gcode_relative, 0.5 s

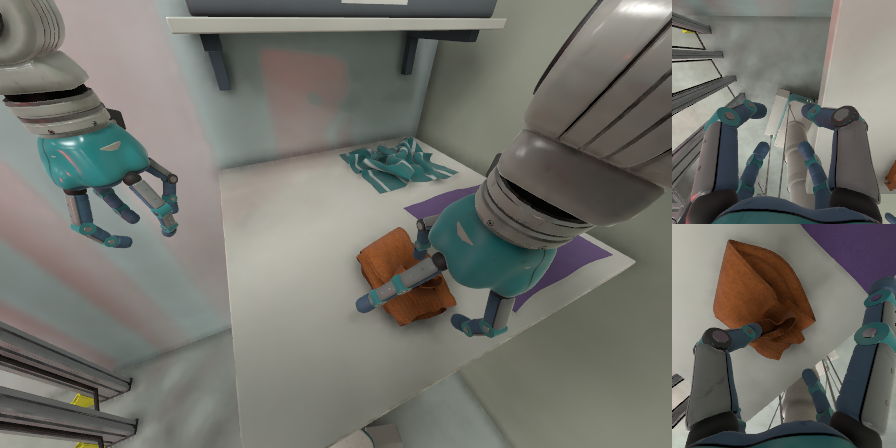R 292 -142 72, 21 3 -98, -96 -20 -21, 68, tips 0 -40 123, 96 0 109, 0 40 123, -95 0 110. L 414 223 93, 1 0 -100, 89 -46 1, 55, tips 0 34 123, 34 0 123, 0 -34 123, -34 0 124. Base. Head -6 42. Camera 159 -9 296, 74 -8 -67, -10 -99 0

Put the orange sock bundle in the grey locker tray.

T1 G91 G1 X14.8 Y0.5 Z-30.2 A-0.1 B1.3 C-0.1 S76.2
T1 M100 (thumb) 0.0 -1.0 0.0
T1 M100 (middle) 0.0 1.0 0.0
